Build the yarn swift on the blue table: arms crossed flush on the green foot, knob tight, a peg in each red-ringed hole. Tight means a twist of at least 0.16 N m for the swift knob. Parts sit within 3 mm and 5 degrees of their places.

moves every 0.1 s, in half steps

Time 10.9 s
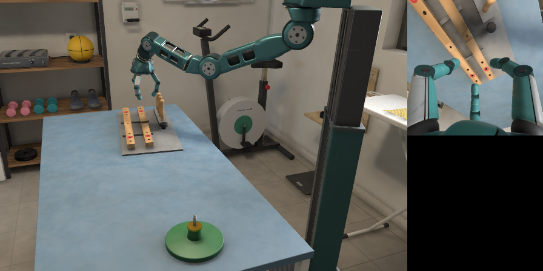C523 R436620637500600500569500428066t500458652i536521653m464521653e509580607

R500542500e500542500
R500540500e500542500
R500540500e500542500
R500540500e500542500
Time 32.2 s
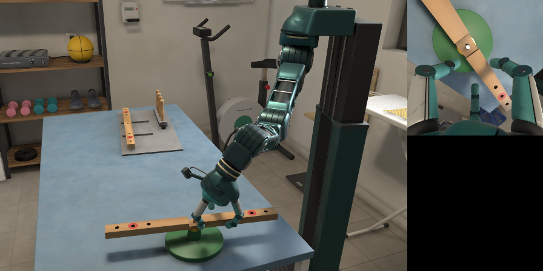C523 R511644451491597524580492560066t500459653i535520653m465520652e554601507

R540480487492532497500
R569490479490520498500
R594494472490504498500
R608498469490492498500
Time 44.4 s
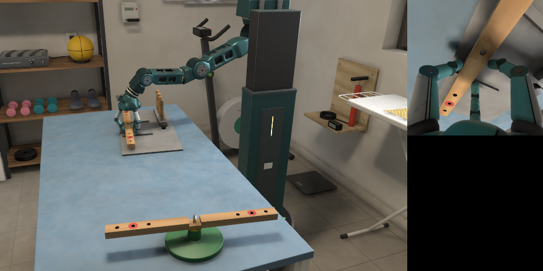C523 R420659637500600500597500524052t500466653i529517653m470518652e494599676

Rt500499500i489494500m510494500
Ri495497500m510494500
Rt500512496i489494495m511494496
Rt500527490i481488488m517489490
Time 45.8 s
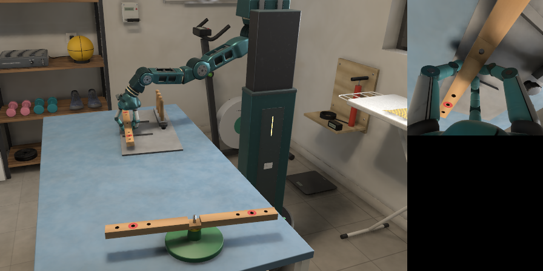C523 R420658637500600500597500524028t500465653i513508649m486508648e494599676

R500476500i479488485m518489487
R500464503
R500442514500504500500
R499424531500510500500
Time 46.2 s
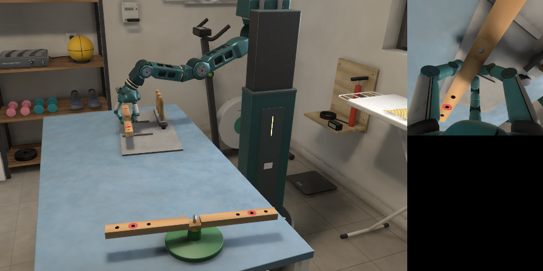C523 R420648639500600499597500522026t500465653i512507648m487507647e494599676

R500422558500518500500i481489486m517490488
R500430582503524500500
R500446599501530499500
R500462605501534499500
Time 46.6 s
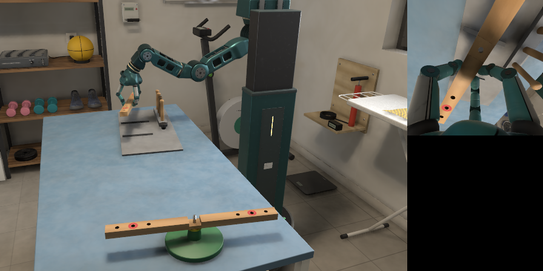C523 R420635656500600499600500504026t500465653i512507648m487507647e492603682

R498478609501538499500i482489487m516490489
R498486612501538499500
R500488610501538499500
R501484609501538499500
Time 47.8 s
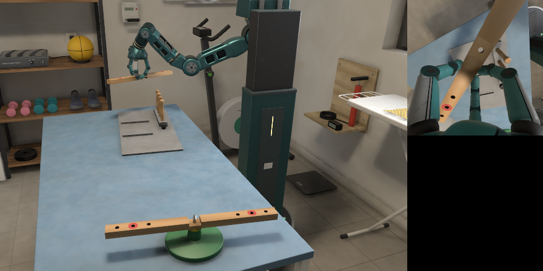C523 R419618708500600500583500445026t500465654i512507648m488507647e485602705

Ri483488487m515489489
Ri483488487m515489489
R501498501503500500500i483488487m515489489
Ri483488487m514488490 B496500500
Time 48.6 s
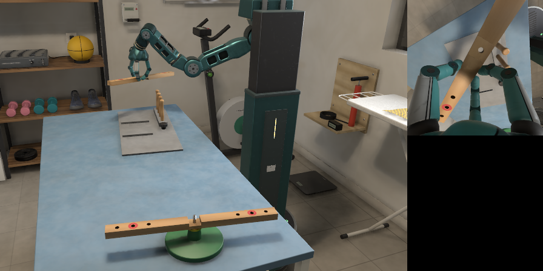C523 R422618700500600500583500444026t500465654i512507648m488507647e487602699

Ri484487487m514488489 B460500501
Ri484487487m514488489 B453500500
Ri484487487m514488489 B447500500
R503498494t500535484i484487487m514488489 B443500500
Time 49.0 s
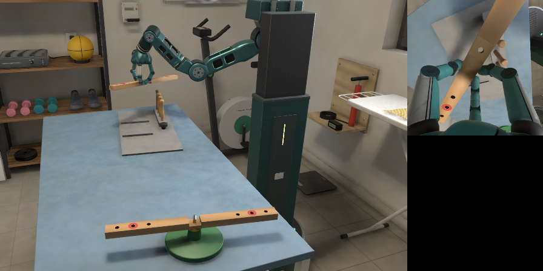C523 R429618680500600500583500444026t500465654i512507648m488507647e494602680

Ri484487487m514488489 B438500501
Ri484487487m514487489 B435500501
Ri484487487m513487489 B431500501
Ri484487487m513487489 B429500500
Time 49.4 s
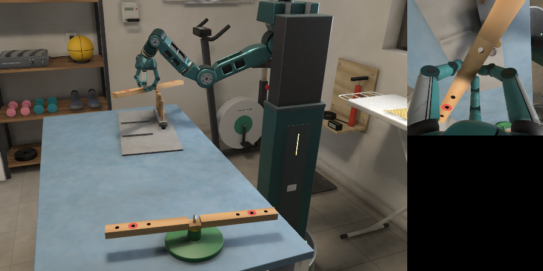C523 R439619652500600500583500445026t500465653i512507648m488507647e503602654

Ri484487487m513487489 B427500500
Ri484487487m513487489 B427500501
Ri484487487m513487489 B428500501
Ri484486487m513487489 B429500501
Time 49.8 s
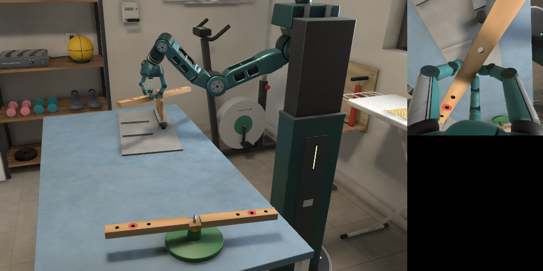C523 R450618622500600500583500445026t500465653i512507648m488507647e514602624

Ri485486487m513487490 B432500500
Ri485486487m513487490 B434500500
Ri485486487m513487490 B437500500
Ri485486487m513487490 B442500501
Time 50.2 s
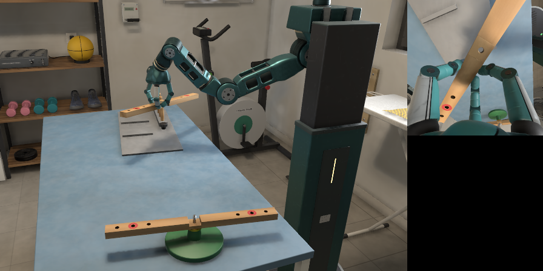C523 R459618596500600500583500445026t500465653i512507648m488507647e523602597

Ri485486488m513487490 B447500501
Ri485486488m513487490 B453500501
Ri485486488m512487490 B459500500
Ri485486488m512487490 B466500500
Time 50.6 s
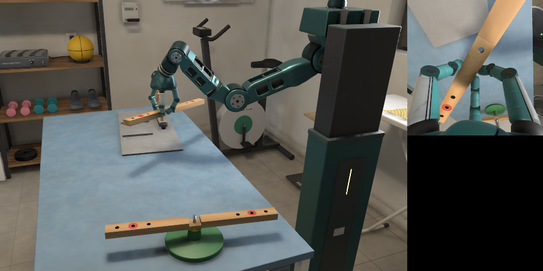C523 R466618577500600500583500445026t500465653i512507648m488507647e530602577

Ri485486488m512487490 B473500500
Ri485486488m512487490 B480500500
Ri485486488m512487490 B488500500
Ri486486488m512487490 B496500501
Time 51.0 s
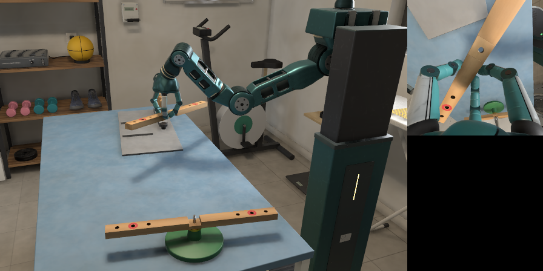C523 R468618570500600500584500445026t500465653i512507648m488507647e533602569

Ri486486488m512487490 B500500505
Ri486486488m512487490 B500500513
Ri486486488m512486490 B500500523
Ri486486488m512486490 B500500533
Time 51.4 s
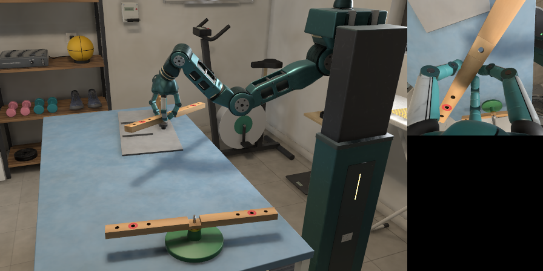C523 R468619564500600500586500449026t500465653i512507648m488507647e533602566

Ri486486488m512486490 B500500542
R500498497i486486488m512486490 B500500549
Ri486486488m511486490 B500500556
Ri486486489m511486491 B500500563
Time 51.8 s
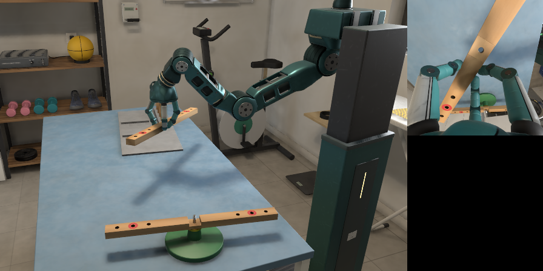C523 R469618540500600500593500463026t500465653i512507648m488507647e534602554

R501498499i486486489m511486491 B500500569
Ri486486489m511486491 B500500573
R501498499500498500500i487486489m511486491 B500500577
Ri487486489m511486491 B500500580
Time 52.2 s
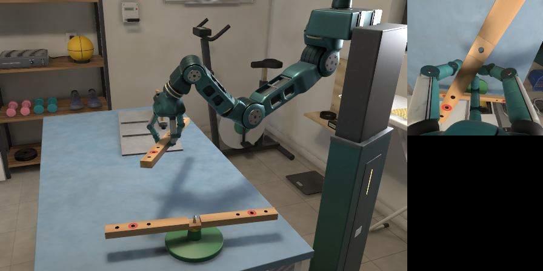C523 R478618508500600500599500485026t500465653i512507648m487507647e537602536

Ri487486489m511486491 B500500582
Ri487486489m511486491 B500500582
Ri487486489m511486491 B500500582
R503498500i487486489m511486491 B500500581
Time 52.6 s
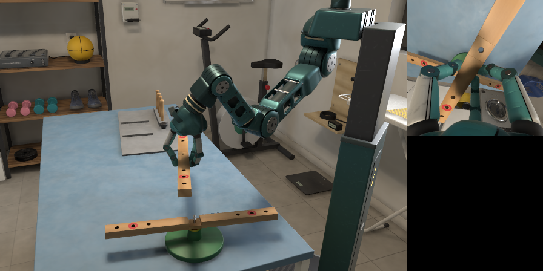C523 R495618476500600500600500510026t500465653i512507648m487507647e546602517

Ri487486489m511486491 B500500579
Ri487486489m511486491 B500500576
Ri487486489m510486491 B500500571
Ri487486489m510486491 B500500565
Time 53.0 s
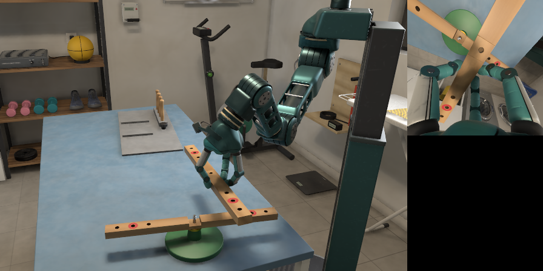C523 R517618451500600500595500531026t500465653i512507648m487507647e558602502

R499498501i487486489m510486491 B500500559
Ri488486489m510486491 B500500552
Ri488486489m510486491 B500500544
Ri488486489m510486491 B500500536
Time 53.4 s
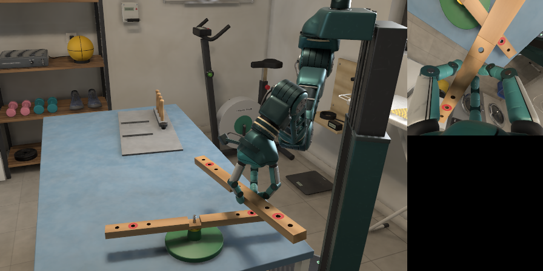C523 R535618437500600500589500545026t500465653i512507648m487507647e568602494

R500498503i488486489m510486491 B500500527
R497498503500502500500i488486489m510486491 B500500518
Ri488486489m510486491 B500500508
Ri488486489m510486491 B505500502
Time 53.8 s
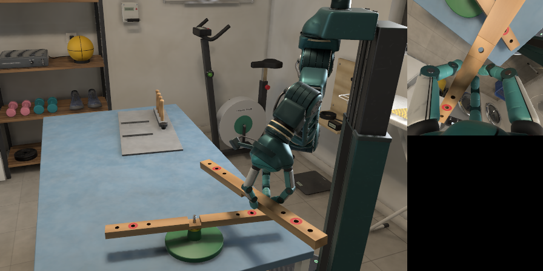C523 R540618434500600500588500548026t500465653i512507648m487507647e572602491

Ri488486489m510486491 B515500499
Ri488486489m509486491 B523500499
Rt500536484i488486490m509485492 B520500499
Ri488486490m509485492
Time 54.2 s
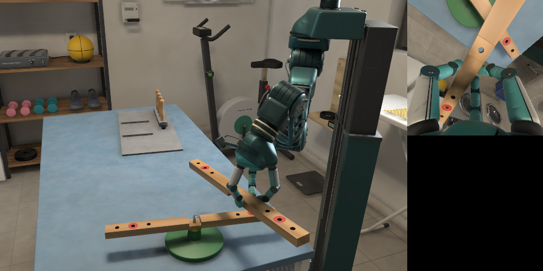C523 R531619435501600500588499548026t500465653i512507648m487507647e565602492

Ri489486490m509485492
Ri489486490m509485492
R511496500i489486490m509485492
Ri489486490m509485492
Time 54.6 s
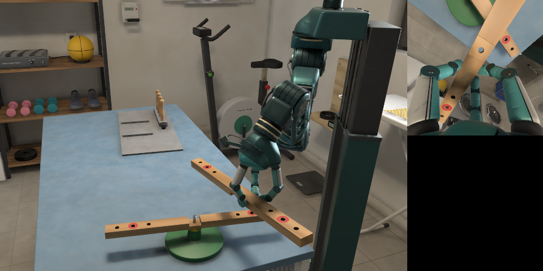C523 R533618435500600500588500548026t500465653i512507648m487507647e564602492

Ri489485490m509485492
Ri489485490m509485492
Ri489485490m509485492
Ri489485490m509485492
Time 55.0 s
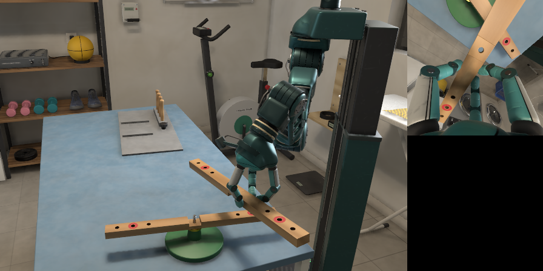C523 R532619435500600500588500548026t500465653i512507648m487507647e564602492

Ri489485490m509485492
R494502503501502501500i489485490m509485492
R484510507501506504500i489485490m508485492
R473522512503510506500i489485490m508485492
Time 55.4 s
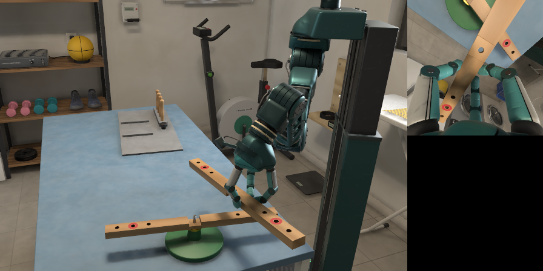C523 R530620436499600501589501546026t500465653i512507648m487507647e564603493

R454536518504518507500t500536483i490485490m508485492
R436550525504526507500i490485490m508485492
R424558530504530507500i490485490m508485492
R428556529505528506500i490485490m508485492
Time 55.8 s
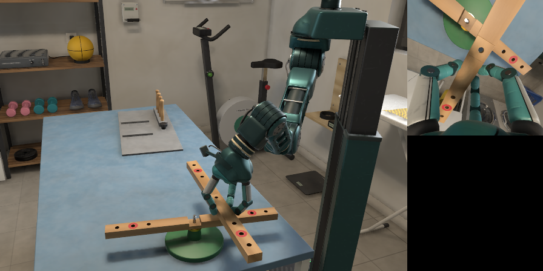C523 R516631442495600505596504528026t500465653i512507648m487507647e560606496

R448546521505520506500i490485490m508485492
R470534512504512507500i490485490m508485492
R487520504i490485490m508485492
R497512503i490485490m508485492
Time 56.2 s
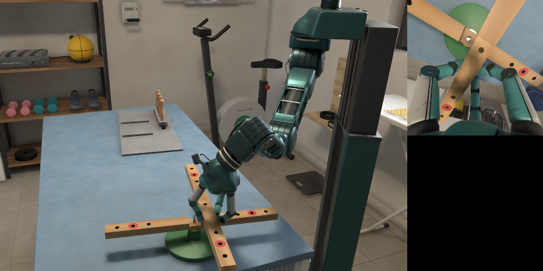C523 R510638444492599507598506521026t500465653i512507648m487507647e558608498

R500506500i490485490m508485492
Ri490485490m508485492
Ri490485490m507485492
R501498501i491485490m507485492
Ri491485490m507485492
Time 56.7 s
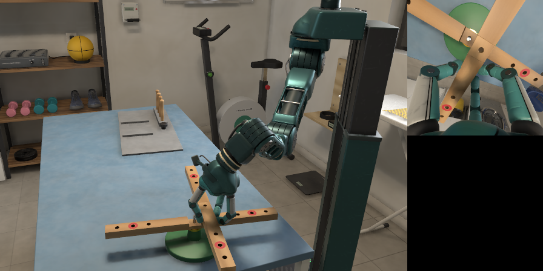C523 R510639444492599507598507521026t500465653i512507648m487507647e558608498

Ri491485491m507485493
Ri491485491m507485493
Ri491485491m507484493
R497498500i491485491m507484493
R494500500i491485491m507484493
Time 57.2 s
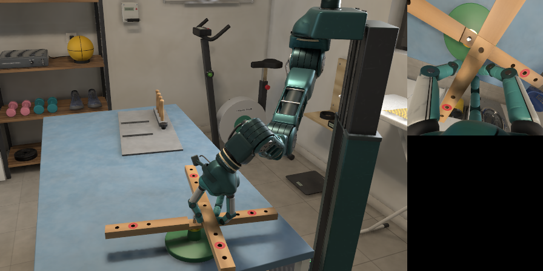C523 R510639444492599507598507521026t500465653i512507648m487507647e558608498

R492500500501502499500i491485491m507484493
R489500500i491485491m507484493
R487498498i491485491m507484493
R490500498501500501500i492485491m507484493
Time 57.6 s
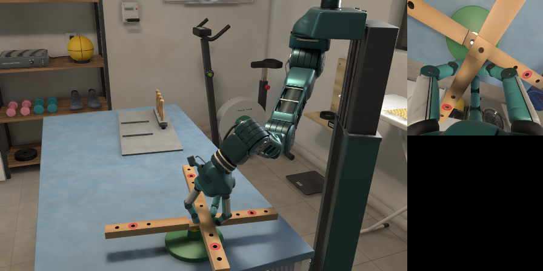C523 R507639443493599508598506520026t500465653i512507648m487507647e556607498

R490500498i492485491m506484493
R490500498i492485492m506484493
R489498500i492485492m506484493
R489498500i492485492m506484493
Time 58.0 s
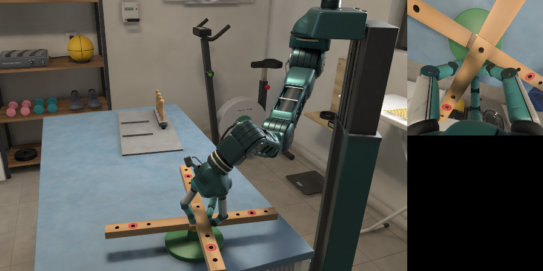C523 R505640443492599508598506520026t500465653i512507648m487507647e555605498

R489500500i492485492m506484493
R490500498i492485492m506484493
R493502498i492485492m506484493
R497502500i492485492m506484493
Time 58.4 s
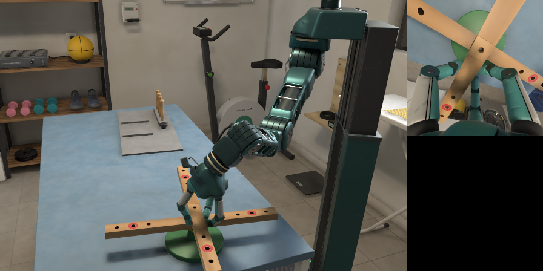C523 R503640443492599508598506520026t500465653i512507648m487507647e554604497

R500506500i492485492m506484493
R501508501i492485492m506484493
R501510501i493485492m506484493
R501510501i493485492m506484493
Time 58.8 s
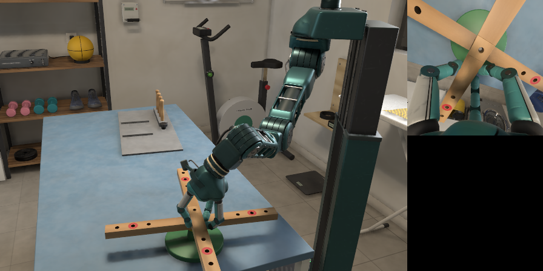C523 R503642443492599508598506520026t500465653i512507648m487507647e554604498

R501510501i493485492m505484493
R500510500i493485492m505484493
R500510500i493485492m505484493
R500510500i493485492m505484493
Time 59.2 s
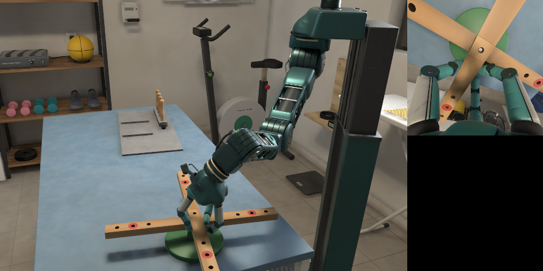C523 R503645443492599508598506520026t500465653i512507648m487507647e554605498

R500510500i493484492m505484493
R501506501i493484492m505484493
R501504501499500499500i493484492m505484493
R500500500i493484492m505484494
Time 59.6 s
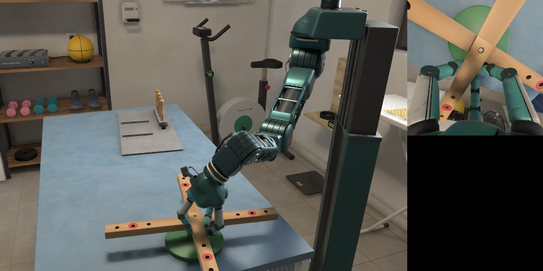C523 R503647443493599508598505520026t500465653i512507648m487507647e555606499

R499498499497500500500i493484492m505484494
R501498499497500500500i493484492m505484494
R503498503497500500500i493484492m505484493
R503498506497500500500i494484492m505484493
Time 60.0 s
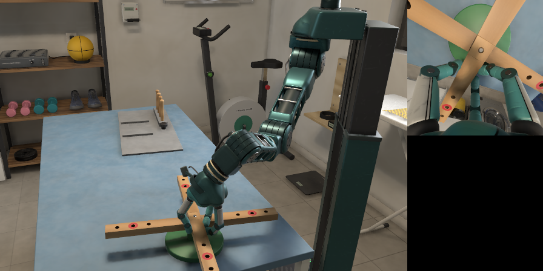C523 R504646443493600505598506520026t500465653i512507648m487507647e555607499

R501500504497500500500i494484492m505484493
R500500503i494484492m505484494
R497498503499502499500i494484493m505484494
R497498503496502498500i494484493m505484494
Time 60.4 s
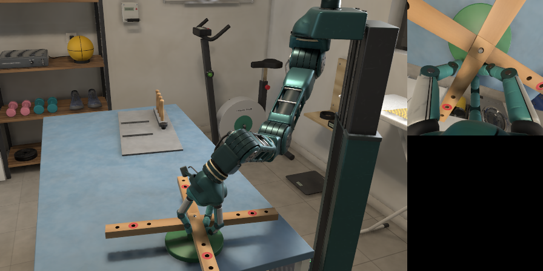C523 R503646443494600503598505519026t500465653i512507648m487507647e554609500

R496498501i494484492m505484493
R497500500497500500500i494484492m505484493
R500498500i494484492m505484493
R503498500497500500500i494484493m505484494
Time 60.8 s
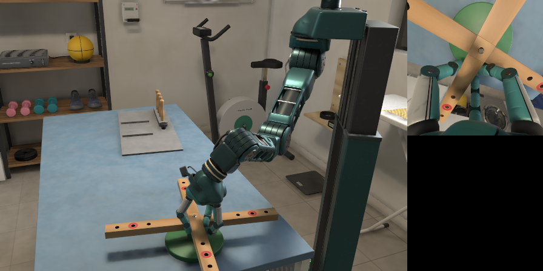C523 R503646443494600501598506519026t500465653i512507648m487507647e554609501

Ri494484493m505484494
Ri494484493m505484494
R501500501499500499500i494484493m505484494
Ri494483493m505485494
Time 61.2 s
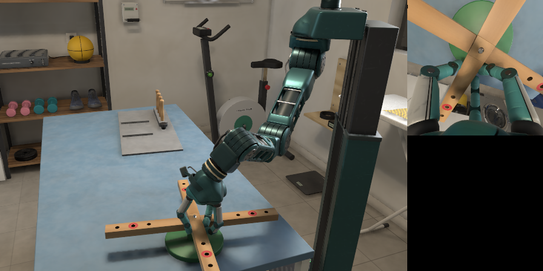C523 R503647443495600499598505519026t500465653i512507648m487507647e554610501

Ri495483493m505485494
Ri495483493m505485494
Ri495483493m505485494
Ri495483493m505485494
R500500500504500502500i495483493m505485494
R500504500507500502500i495483493m505485494
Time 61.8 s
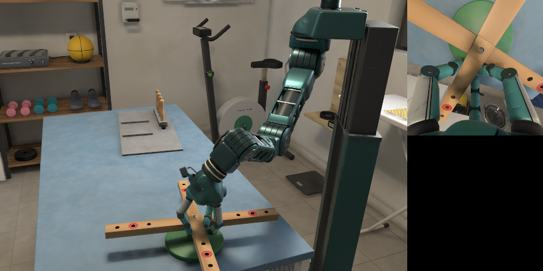C523 R503647443495600501598505519026t500465653i512507648m487507647e554610501

R500508500507500502500i495483493m505485494
R500510500507500502500i495483493m505485494
R500508500507500502500i495483493m505485494
Ri495483493m505485494
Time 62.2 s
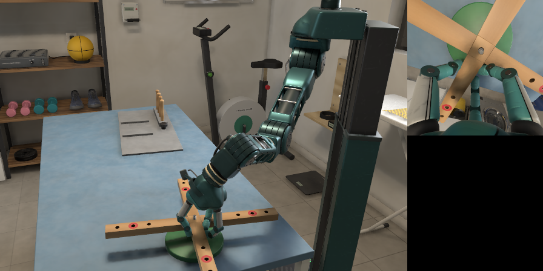C523 R503649443494600506598505519026t500465653i512507648m487507647e554607499

R501502501i495483493m505485494
Ri495483493m505485494
Ri495483493m505485494
Rt500523491i495493496m503491496
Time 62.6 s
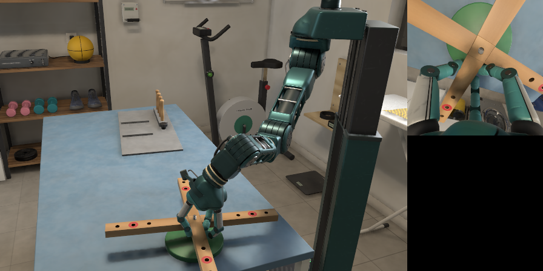C523 R503649443494600506598505519026t500465653i512507648m487507647e554607499

R500502500t500504499i500498499m501498499
Rt500499500i501500500m499500500
Rt500499500i502501500m498501500
Rt500499500i503501501
